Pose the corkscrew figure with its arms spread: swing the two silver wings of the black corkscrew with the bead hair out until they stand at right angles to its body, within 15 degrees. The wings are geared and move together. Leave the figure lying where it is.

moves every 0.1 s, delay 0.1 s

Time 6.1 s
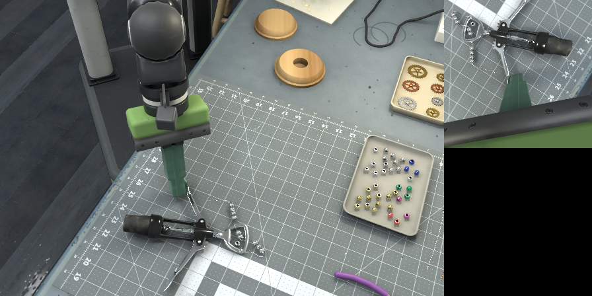C553 R485665357505595468404495471000e479601403

R517500509502520492500
R517500508502519492500
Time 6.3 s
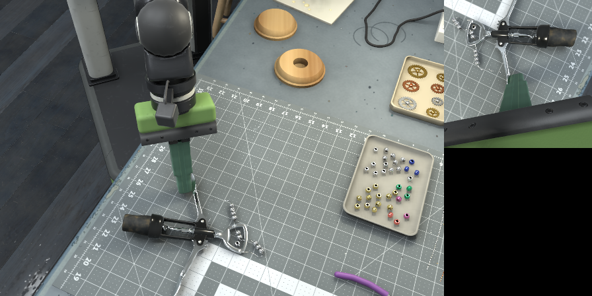C553 R488665358505595468402500483000e481601404

R515500506501516494500
R511500504501513495500
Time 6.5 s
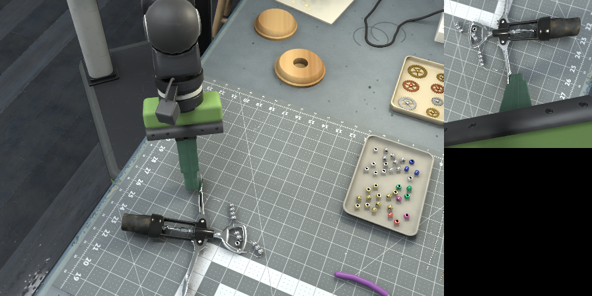C553 R491665360506595469400504494000e482601405

R505500502
R499500501
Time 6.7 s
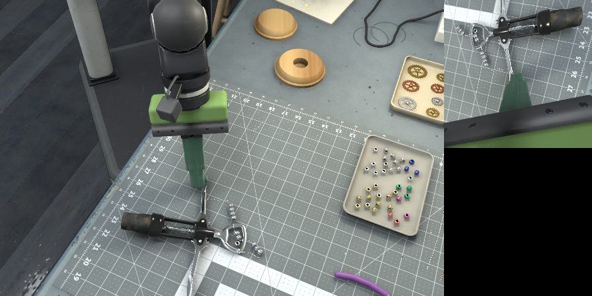C553 R493665360506595469400507501000e484601406

hold
R497500500
